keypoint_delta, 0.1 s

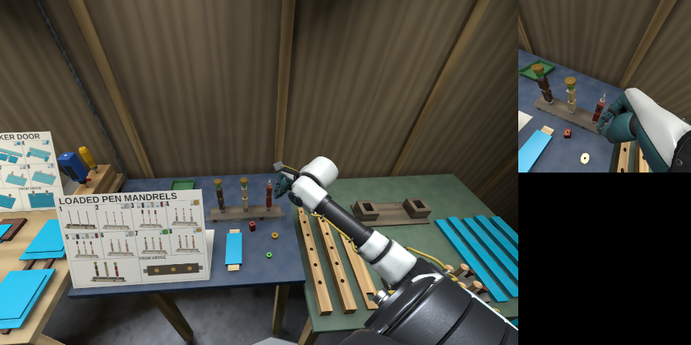R 58 568 533, -37 93 -2, -6 0 100, 0, tips 15 39 124, 17 50 125, 7 43 69, -10 41 61, -21 40 55. Base. Head -33 41. Camera 1557, 0 66 75, 100 0 0

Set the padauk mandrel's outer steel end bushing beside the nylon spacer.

R499496503t500503499i500498499m500500500r500500501l500499500 B500500500 E501500
